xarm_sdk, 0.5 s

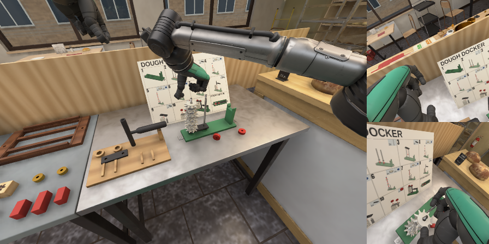R 621 78 197, 11 14 -98, 79 -61 0, 30, tips 16 16 107, 16 78 108, 6 44 74, -10 40 66, -22 39 60. L 596 293 362, 14 -23 -96, -87 -50 0, 30, tips 15 -16 107, 16 -78 108, 7 -43 74, -10 -40 66, -21 -39 59. Base. Head 10 24. Camera 213 16 418, 75 16 -64, 17 -98 -5
right.set_servo_cartesian([620.5, 77.7, 197.4, -180.0, -10.2, 52.2])
right.set_gripper_position(264)
right.move_thumb(16.1, 16.2, 106.8)
right.move_index(16.2, 78.2, 107.8)
right.move_middle(6.2, 43.8, 74.0)
right.move_ring(-10.1, 40.1, 65.9)
right.move_little(-21.7, 39.5, 59.5)
left.set_servo_cartesian([596.1, 293.2, 362.5, -179.8, -15.4, -60.2])
left.set_gripper_position(265)
left.move_thumb(15.5, -15.6, 107.1)
left.move_index(16.4, -78.0, 107.9)
left.move_middle(6.5, -43.2, 73.9)
left.move_ring(-9.6, -40.4, 65.8)
left.move_little(-21.4, -38.7, 59.3)
base.move(0.0, 0.0, 0.0)
head.move(10.0, 24.0)

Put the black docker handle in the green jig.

right.set_servo_cartesian([621.1, 77.4, 196.8, -180.0, -10.3, 52.2])
right.set_gripper_position(447)
right.move_thumb(17.7, 2.4, 121.3)
right.move_index(18.7, 95.1, 123.5)
right.move_middle(5.2, 57.2, 107.1)
right.move_little(-21.3, 39.6, 59.2)
left.set_servo_cartesian([596.4, 292.9, 362.3, -179.8, -15.4, -60.2])
left.set_gripper_position(268)
left.move_thumb(15.0, -15.8, 107.0)
left.move_index(16.3, -78.1, 107.9)
left.move_middle(6.5, -43.8, 73.3)
left.move_ring(-9.6, -40.4, 65.4)
left.move_little(-21.3, -38.7, 59.4)
base.move(0.0, 0.1, 0.0)
head.move(9.8, 24.0)
